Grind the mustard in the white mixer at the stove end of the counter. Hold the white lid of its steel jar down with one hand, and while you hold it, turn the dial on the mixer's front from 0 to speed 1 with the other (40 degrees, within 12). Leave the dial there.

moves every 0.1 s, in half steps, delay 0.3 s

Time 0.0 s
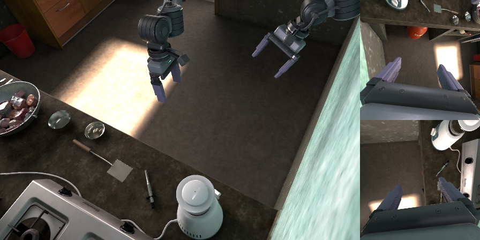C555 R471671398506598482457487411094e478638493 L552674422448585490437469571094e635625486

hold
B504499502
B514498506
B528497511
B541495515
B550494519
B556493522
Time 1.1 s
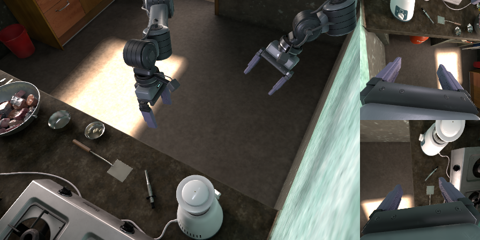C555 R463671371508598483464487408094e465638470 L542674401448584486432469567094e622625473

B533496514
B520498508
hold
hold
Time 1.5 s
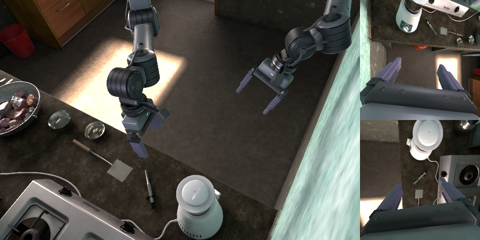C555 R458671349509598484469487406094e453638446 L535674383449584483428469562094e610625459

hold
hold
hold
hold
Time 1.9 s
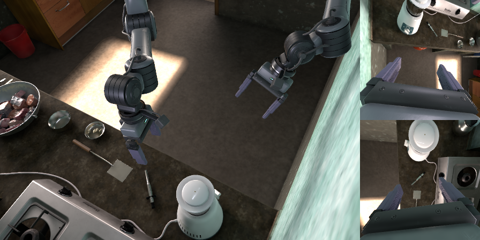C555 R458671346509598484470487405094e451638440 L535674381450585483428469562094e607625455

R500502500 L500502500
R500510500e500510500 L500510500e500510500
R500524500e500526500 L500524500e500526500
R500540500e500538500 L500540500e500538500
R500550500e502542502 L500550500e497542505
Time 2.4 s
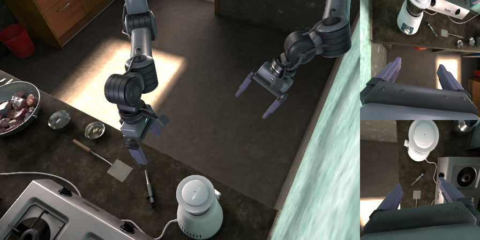C555 R458671346509598484470487405094e451638441 L535675380449585483428469562094e607625456

R500550500e504542501 L500550502e495542505
R500544500e502540502 L500544502e498540502
R500540500e500540500 L500540500e500540500
R500540500e500540500 L500540500e500540500
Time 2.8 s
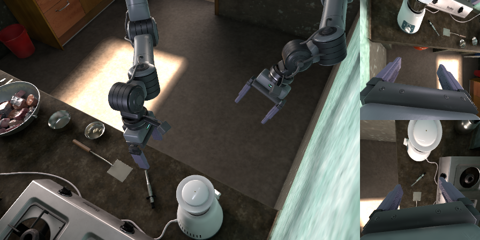C555 R458679346509598484470487405094e451645441 L535683380449585482428469562094e607632456

R500538500e498540500 L500538500e500540500
R500532500e496540499 L500532500e503540495
R500520500e493534497 L500520500e507534493
hold
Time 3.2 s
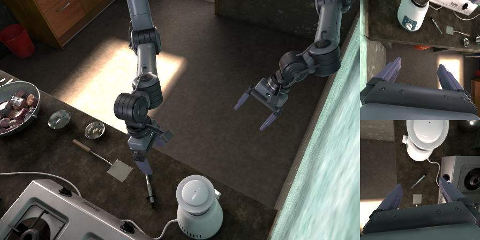C555 R458689346509598484470487405094e452654441 L535693381450585483428469562094e606641457

hold
hold
hold
hold
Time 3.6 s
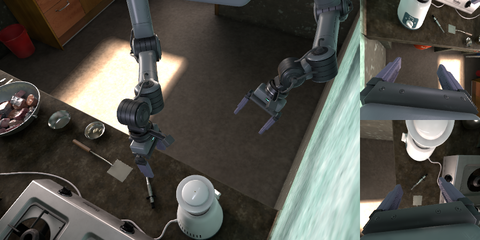C555 R458694346509598484470487405094e451661440 L535697381449585483428469562094e607648456

R505494503495506507460 L481510481504492499460e507508470
R511486504490512514460 L461522462508482499460e495524448
R515482504485516517460 L444532446510474498460
R517480505479520520460 L433538440510468500500
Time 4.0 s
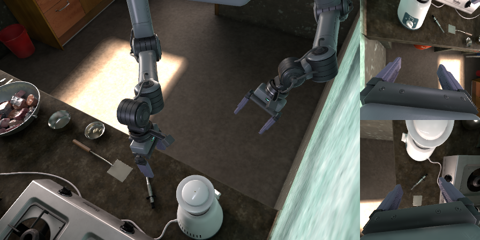C555 R458694346509598484470487405094e451661440 L535697381449585483428469562094e607648456

R519482507477520518460 L431540438506464501500
R519486503474518514460 L433540440505464503460
R518490501469516509460 L441540447499466508460
R517492495466512506460 L449540452494468513469
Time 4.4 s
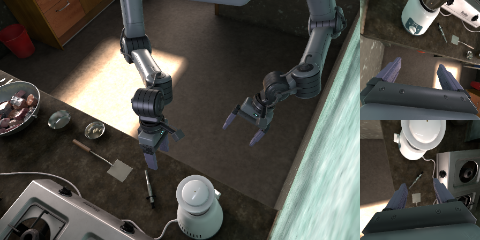C555 R461690347493596472462472412060e438661442 L523704370453586480417466545088e600656444

R517498493468510501467 L464542463489470518500
R516498489465508496500 L477540469483474521500
R518500485466506491500 L490540479482480523500e491494530
R517504479467504487500 L499540484480484528500
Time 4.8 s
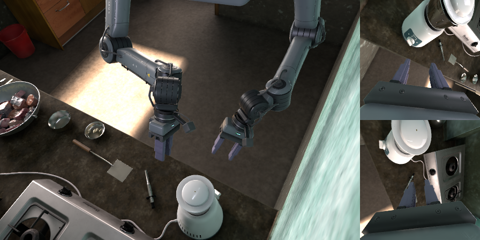C555 R465687347481586452455449427019e423655439 L509713358455584469411460522043e588660444

R519506470469500483500e526530557 L508542487481486530500
R524508464474496478500e533532562 L513542490481488530500
R531504452485496472500e547530549 L513542492481490532500
R536500445501494467500e565524526 L515544491483492531500
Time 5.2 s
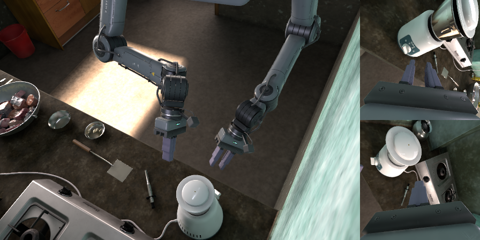C555 R469687343483572433448435445000e420655441 L505722352447570452417446513028e586660449

R538494447515494471500e587518500 L521546490483494531500
R535490454527496479500e612510477 L519548491483494531500
R533488464530496485500 L521548490485494531500
R530488473531498489500 L519544491487494529500
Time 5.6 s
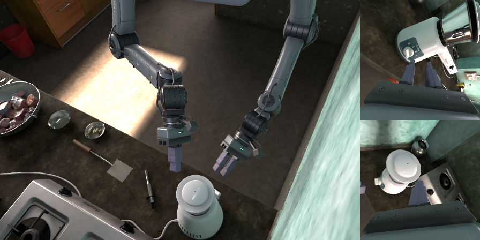C555 R476688333498566425436442450000e431661450 L508732350437549439430430516028e584660449

R521488480526500496500 L515534491489496522500
R514490488518498497500 L509524494492498515500
R507494495510498498500e509490478 L506516499495500509500
L502508502
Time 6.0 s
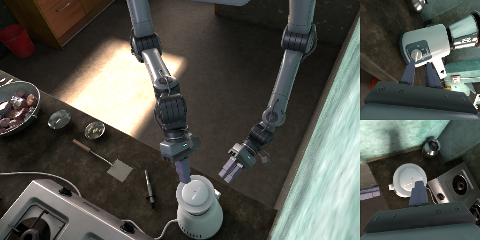C555 R483686325509580441431462438000e452661442 L512743348432525432447418522028e580663439

R498500498
hold
hold
hold
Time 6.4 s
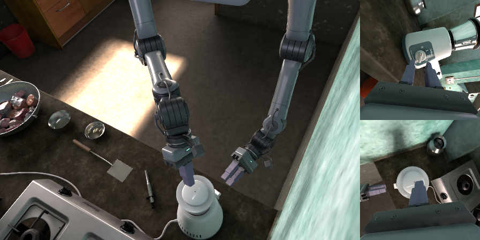C555 R485684323511585448431468434000e455659436 L514746347430517430454415525028e578664432

R514512486e495494485 L487502484
R524526476e493488473 L472504468500500500492
R518534477 L467502463500502502500
R510538488 L473506472
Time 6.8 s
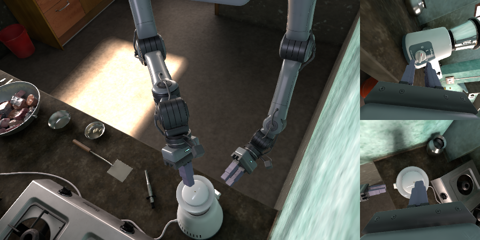C555 R485685322511585448431469435000e455659436 L514746347430517430454415525028e578664432

R506534499 L479508481
R502526502 L479504483
R500520502 L485502484
R498516502 L492502489
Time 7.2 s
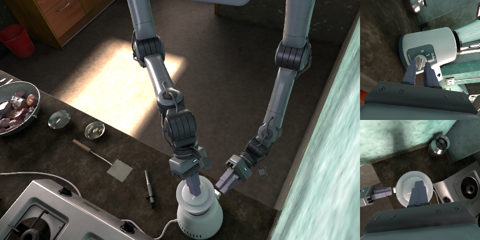C555 R489693318511585448431469434000e455657432 L507748340430517431455414525020e573665424

L495502497
R499514504
hold
hold
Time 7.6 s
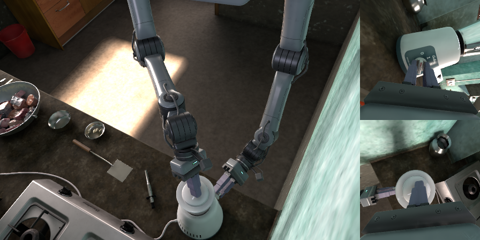C555 R489695319511584448431468435000e455657433 L504748337430517431455414525020e570665419

hold
hold
L502500502
L503500504
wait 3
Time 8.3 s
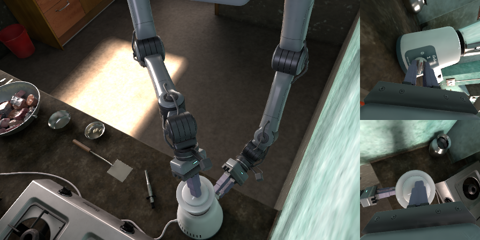C555 R489695319511584447431468435000e454657433 L504748337430517431455414525020e570665419

L500500502500500500494
L498498502500500500480
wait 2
L500500502500500500500
L500500502500500498500
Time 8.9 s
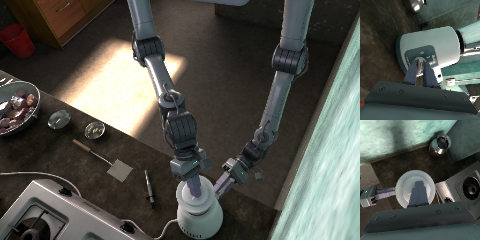C555 R489695319511584447431468435000e454657433 L504748337430517431455414525015e570665420

L500500502493502493500
L500500502486504486500
L500500502478506479500
L500500502476506476500
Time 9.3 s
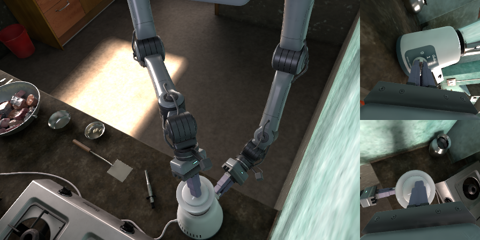C555 R489695319511584447431468435000e454657433 L504748337430517431453415526009e570665420

L500500502476506476500
L500500502476506476500
L500500502474506476500
L500500502474506476500
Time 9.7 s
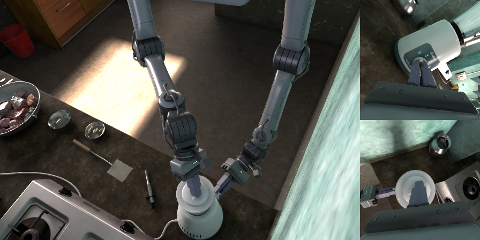C555 R489695319511584447431468435000e454657433 L504748337430517431442429541009e571665420

L500500502476506476500
L500500502478506477500
L500500502483504483500
L500500502490502489515
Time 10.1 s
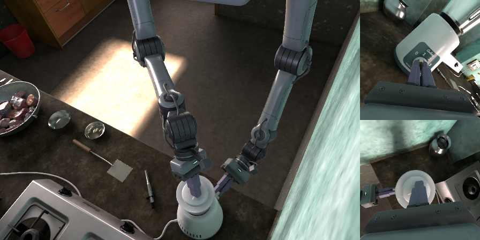C555 R489695319511584447431468435000e454657433 L504748337430517431433451556009e573665419

L500500502495500495500
hold
L500500502500500500500
hold
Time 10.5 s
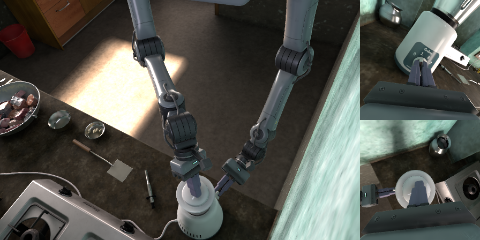C555 R489695319511584447431468435000e454657433 L504748337430517431430466563009e573665419

hold
hold
R499512504 L513498516
R499508504 L527494530500500500540
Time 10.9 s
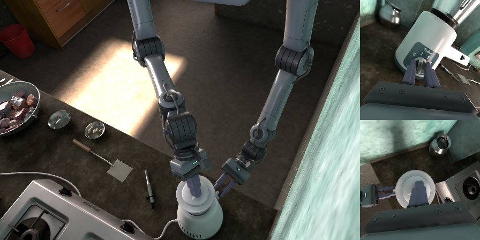C555 R489695319511584447431468435000e454657433 L504748337430517431430466563024e573665419

R498492511 L541492540500500500540
R497472519502502502540 L541490540500500500540
R496444523502502500540 L537492538500500500540
R494432523500500500540 L531492529500500500540
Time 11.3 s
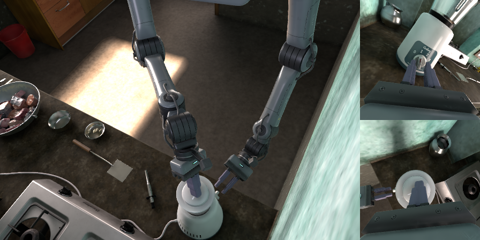C555 R489695319511585448431468435000e455657433 L508747341430517431430466563024e577665422

R493436521500500500540 L522494521500500500538
R497450519500500500540 L512496512
R498472511500500500540 L505498505
R498492502502500500540
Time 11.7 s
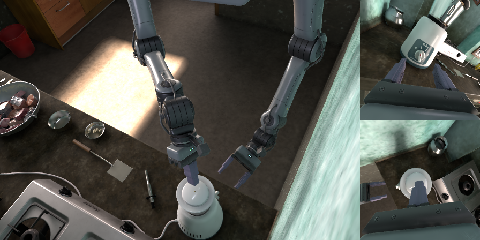C555 R488683324510585448431468435004e454658436 L516745349430518431430466562078e586663431

R500500500502500500540
R500500500500500500539
R500502500
hold
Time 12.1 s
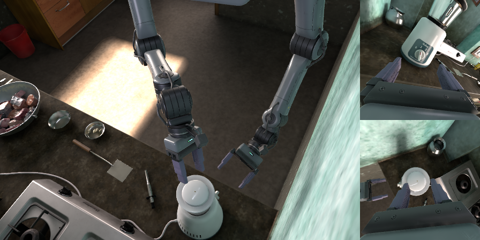C555 R488677326511585449431469435062e455659436 L517745350430517431430466562094e587662432

hold
hold
hold
hold
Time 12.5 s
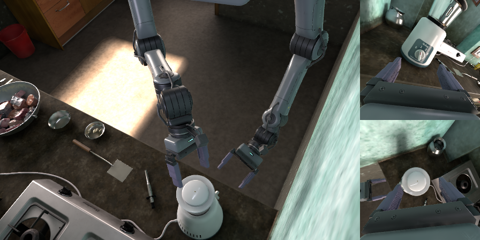C555 R488678326511585449431469435094e455659436 L517745350430517431430466563094e587662432

L500502498
hold
hold
hold
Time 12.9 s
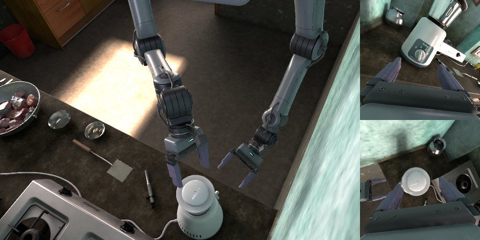C555 R488678326511585449431469435094e455659436 L517745350430517431430466563094e587662432

hold
hold
hold
hold
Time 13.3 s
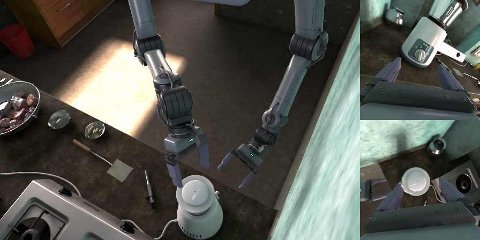C555 R488678326511585449431469435094e455659436 L517745350430517431430466563094e587662432

hold
hold
hold
hold
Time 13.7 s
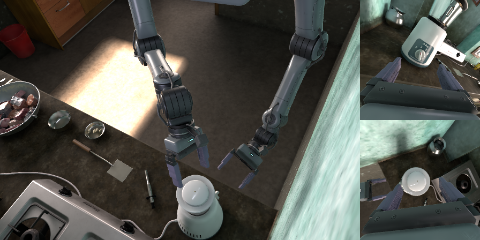C555 R488678326511585449431469435094e455659436 L517745350430517431430466563094e587662432

hold
hold
hold
hold
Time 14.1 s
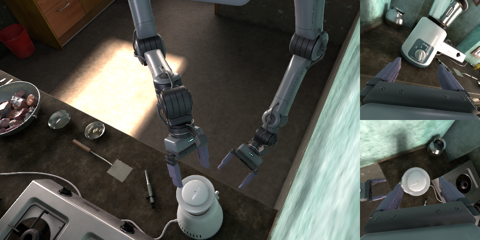C555 R488678326511585449431469435094e455659436 L517745350430517431430466563094e587662432

hold
hold
hold
hold
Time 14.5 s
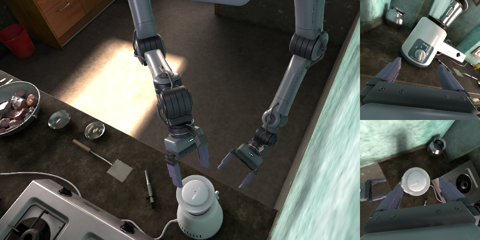C555 R488678326511585449431469435094e455659436 L517745350430517431430466563094e587662432

hold
hold
hold
hold
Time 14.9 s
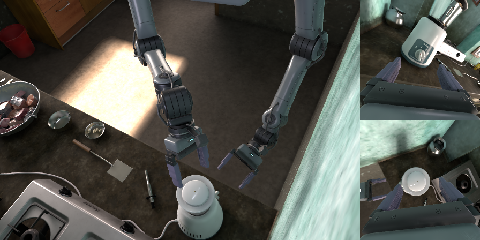C555 R488678326511585449431469435094e455659436 L517745350430517431430466563094e587662432

hold
hold
hold
hold
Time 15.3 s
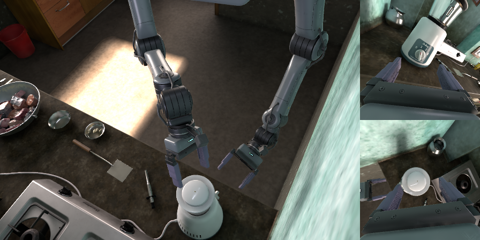C555 R488678326511585449431469435094e455659436 L517745350430517431430466563094e587662432

done
